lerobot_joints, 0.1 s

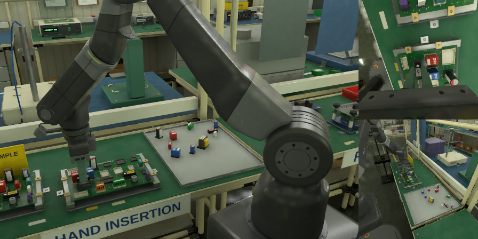R joints -40 53 82 0 45 -37, 511 295 62, 0 0 -100, 97 -23 0, 14. Torso joints 497. Camera -296 487 588, 77 -48 -42, -53 -85 -1
{"j1.pos": -40.1, "j2.pos": 53.1, "j3.pos": 81.8, "j4.pos": 0.1, "j5.pos": 45.3, "j6.pos": -36.7, "grip.pos": 12, "t1.pos": 496.9}

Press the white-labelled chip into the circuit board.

{"j1.pos": -40.3, "j2.pos": 54.0, "j3.pos": 81.6, "j4.pos": 0.1, "j5.pos": 44.7, "j6.pos": -39.9, "grip.pos": 0, "t1.pos": 496.9}
